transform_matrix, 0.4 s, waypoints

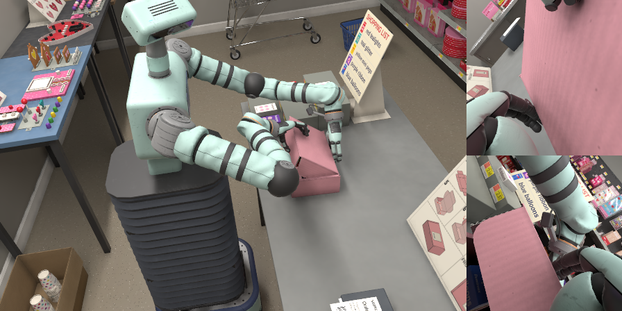R 429 -29 940, 43 -3 -90, 81 45 37, 68, tips 13 -1 104, 17 79 105, 3 79 105. L 558 -25 858, 1 0 -100, 5 100 0, 60, tips 13 -3 105, 17 -76 105, 3 -75 105. Base. Camera 211 -1153 1832, 0 78 -63, 99 -10 -12
right matrix: -0.397 0.811 0.429 0.429 0.893 0.450 -0.025 -0.029 -0.214 0.373 -0.903 0.940; gripper: 0.068; thumb: 0.013 -0.001 0.104; index: 0.017 0.079 0.105; middle: 0.003 0.079 0.105
left matrix: -0.999 0.047 0.005 0.558 0.047 0.999 0.000 -0.025 -0.005 0.000 -1.000 0.858; gripper: 0.060; thumb: 0.013 -0.003 0.105; index: 0.017 -0.076 0.105; middle: 0.003 -0.075 0.105
base: 0.000 0.000 0.000

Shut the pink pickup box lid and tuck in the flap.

right matrix: -0.375 0.775 0.508 0.429 0.892 0.451 -0.029 -0.029 -0.252 0.442 -0.861 0.911; gripper: 0.067; thumb: 0.012 -0.001 0.105
left matrix: -0.999 0.050 0.006 0.558 0.050 0.999 0.000 -0.025 -0.006 0.000 -1.000 0.858; thumb: 0.013 -0.002 0.105; index: 0.019 -0.076 0.105; middle: 0.003 -0.076 0.105
